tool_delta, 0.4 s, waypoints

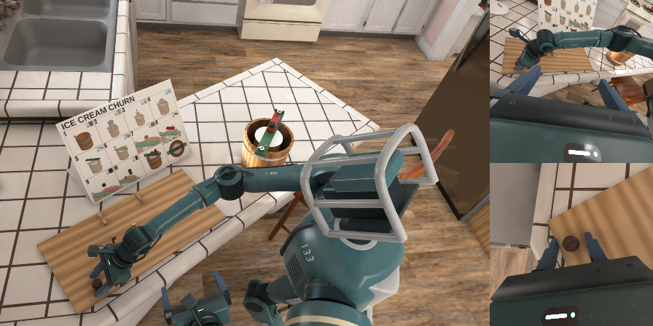R -262 1107 458, -54 79 -27, -45 0 89, 50. L 4 852 363, -27 45 85, 93 -9 34, 110. Base. Camera 1150, 11 75 65, 99 -15 0

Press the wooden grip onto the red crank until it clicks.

R499500501500500500460 B500500500
